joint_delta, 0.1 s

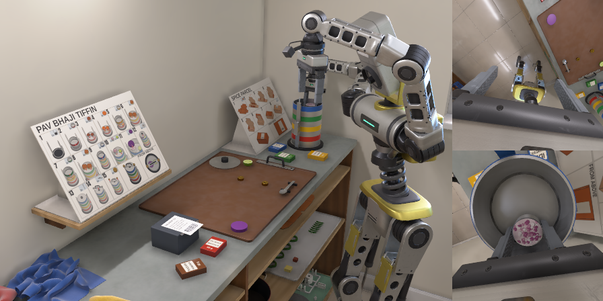R joints 77 133 -85 70 109 -90 -99, 10 -700 188, 13 9 -99, 59 -81 0, 51. L joints 158 13 -130 67 -26 106 -141, 389 109 507, 0 0 -100, 0 -100 0, 110. Torso joints 478. Base. Camera 1001 1452 928, -24 -89 -38, -97 26 0

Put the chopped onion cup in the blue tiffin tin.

R500500500500500500500515 B500500500
